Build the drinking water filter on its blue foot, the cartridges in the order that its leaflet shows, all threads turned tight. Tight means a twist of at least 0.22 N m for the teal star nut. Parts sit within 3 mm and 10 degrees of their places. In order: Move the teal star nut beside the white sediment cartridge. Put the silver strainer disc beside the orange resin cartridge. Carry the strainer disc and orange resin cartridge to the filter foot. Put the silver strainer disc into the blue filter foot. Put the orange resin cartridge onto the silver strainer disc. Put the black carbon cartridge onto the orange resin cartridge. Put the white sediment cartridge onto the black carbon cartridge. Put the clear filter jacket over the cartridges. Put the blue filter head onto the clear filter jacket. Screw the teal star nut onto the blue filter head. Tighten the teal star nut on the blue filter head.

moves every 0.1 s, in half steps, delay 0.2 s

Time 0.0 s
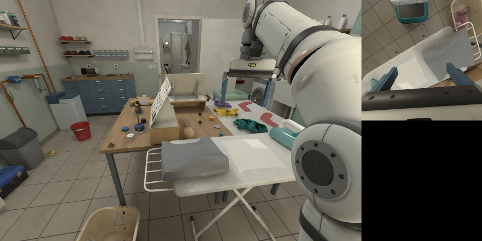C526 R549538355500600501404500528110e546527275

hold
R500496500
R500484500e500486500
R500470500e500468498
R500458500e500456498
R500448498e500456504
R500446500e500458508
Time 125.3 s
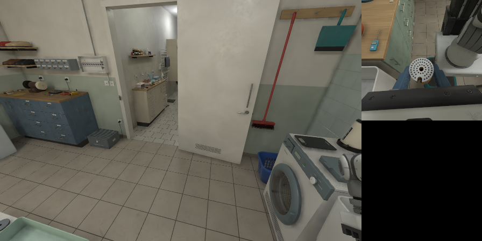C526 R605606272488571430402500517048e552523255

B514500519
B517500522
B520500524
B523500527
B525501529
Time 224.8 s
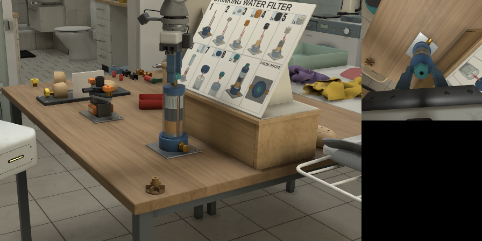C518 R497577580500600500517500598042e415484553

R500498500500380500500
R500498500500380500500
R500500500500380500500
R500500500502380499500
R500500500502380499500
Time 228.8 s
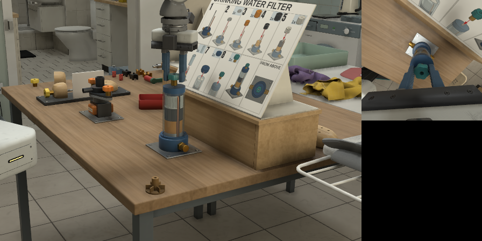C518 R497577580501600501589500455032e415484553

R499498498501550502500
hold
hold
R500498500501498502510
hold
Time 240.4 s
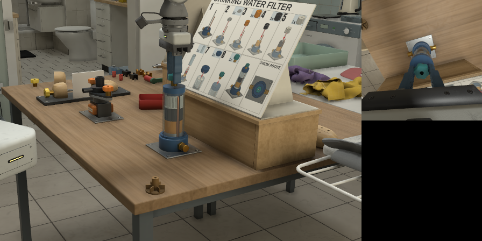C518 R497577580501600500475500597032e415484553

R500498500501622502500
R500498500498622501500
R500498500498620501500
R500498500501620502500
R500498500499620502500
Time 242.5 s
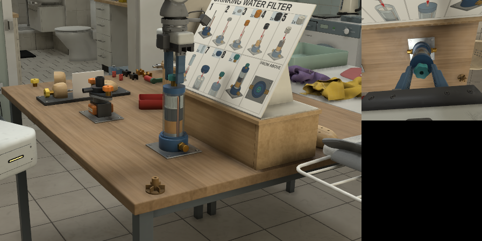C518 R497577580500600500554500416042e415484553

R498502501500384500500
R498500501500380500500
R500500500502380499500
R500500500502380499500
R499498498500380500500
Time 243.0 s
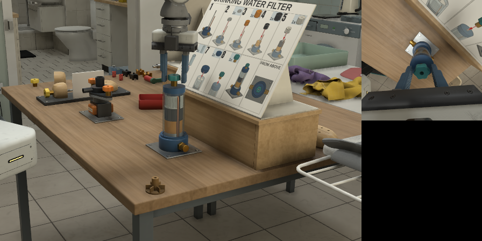C518 R497578580500600500599500487042e415484553

R500498500500380500500
R500500500500380500500
R500500500502378499500
R500500500501378502500
R500500500500380500500
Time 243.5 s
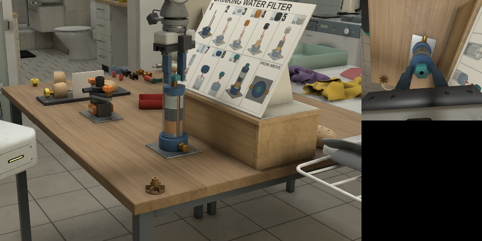C518 R497578580500600500558500582042e415484553

R500500500500380500500
R498498501502380499500
R500498500500380500500
R500500500500380500500
R500500500500380500500
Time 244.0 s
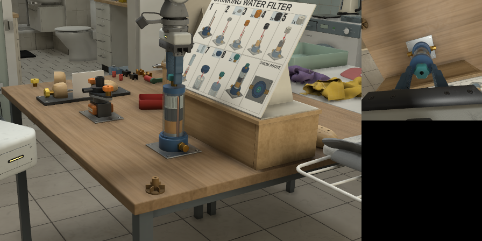C518 R497577580500600501454500589042e415484553

R500500500500380500500
R500500500500380500500
R500500500500378500500
R500500500502378499500
R500498500502380499500
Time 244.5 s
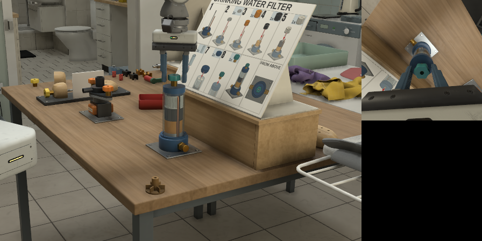C518 R497578580500600500400500500042e415484553

R500498500500380500500
R500500500500388500480
R498500501500428500500
R500500500500472500500
hold
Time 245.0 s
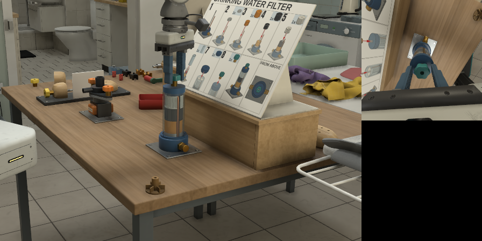C518 R497578580500600500449500414042e415484553

R500500500
hold
R500500500500508500500
R500500500500546500500
R500500500500586500500
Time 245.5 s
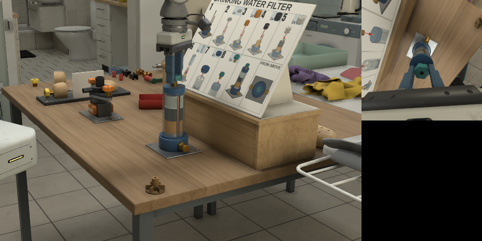C518 R497577580500600500454500411032e415484553

R500500500500608500500
R500500500500612500500
R500500500500612500500
R500500500498612501500
R500500500498612501500
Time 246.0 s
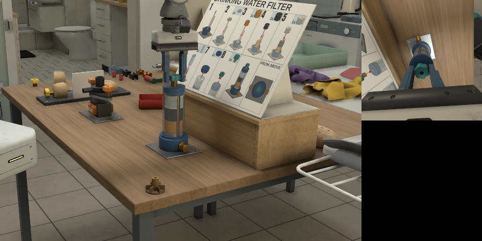C518 R497578580500600500404500474032e415484553

R500500500498612501500
R500500500498612501500
R500500500498614501500
R500500500499614502500
R500498500499612502500
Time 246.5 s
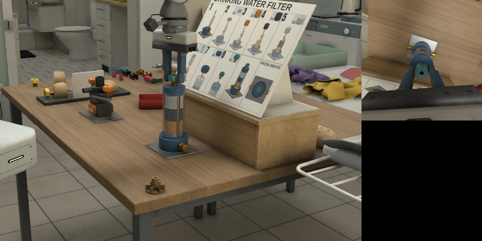C518 R497578580501600501427500568032e415484553

R500498500499612502500
R500498500498612501500
R500498500498612501500
R500498500498612501500
R500498500499612502500
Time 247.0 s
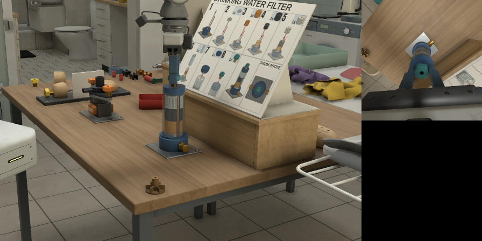C518 R497578580500600501519499598032e415484553

R500498500499612502500
R500498500499614502500
R500498500499612502500
R500498500499602502500
R500498500499590502500
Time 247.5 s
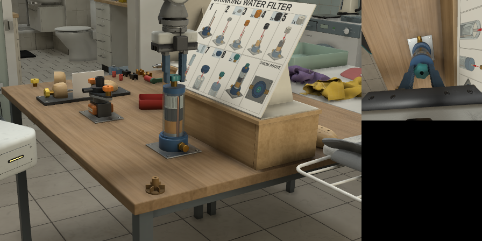C518 R497578580501600501594499535032e415484553

R500498500499578502500
R500498500499564502500
R500498500501550502500
R500498500501536502500
R500498500501520502500
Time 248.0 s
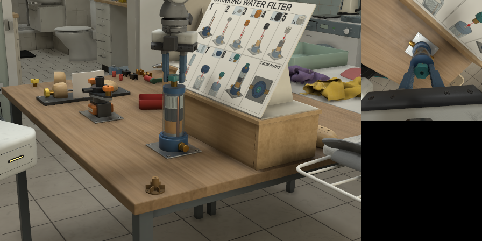C518 R497578580501600500594499466032e415484553

R500498500501510502500
hold
hold
R500498500501502502522
hold
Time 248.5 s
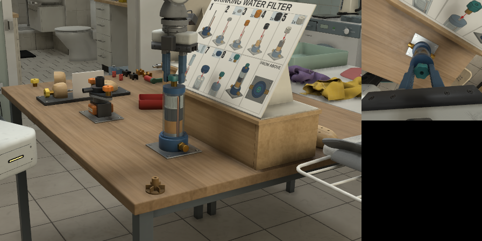C518 R497578580501600500590500456032e415484553

hold
hold
hold
hold
R500496500
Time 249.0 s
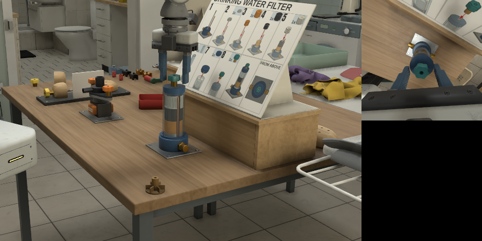C518 R497577580500600500589500455054e415484553

R500482500
R498464501
R493442498
R486428496
R477420494
R469424493
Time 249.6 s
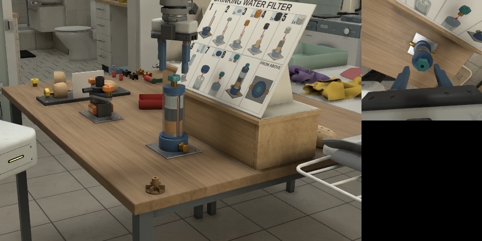C518 R496569579500600500589500455054e413483552

R469438494
R478456496
R491478497
R498494499
hold
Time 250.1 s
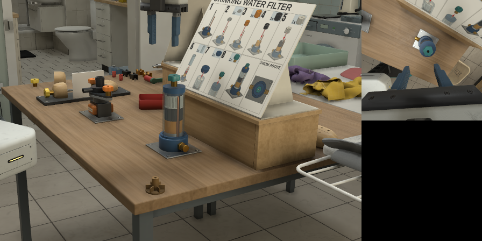C518 R490553578500600500589500455054e404477549

hold
hold
hold
hold
hold
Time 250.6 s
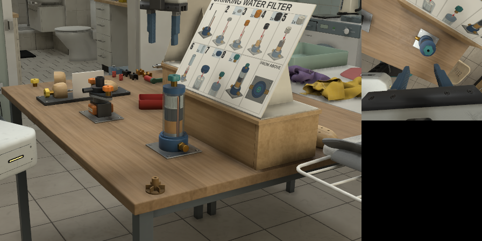C518 R490553578500600500589500455054e403477549

hold
hold
hold
hold
hold
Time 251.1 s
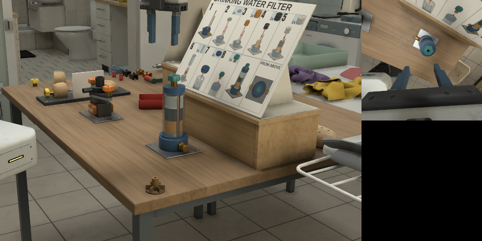C518 R490553578500600500589500455054e403477549

done
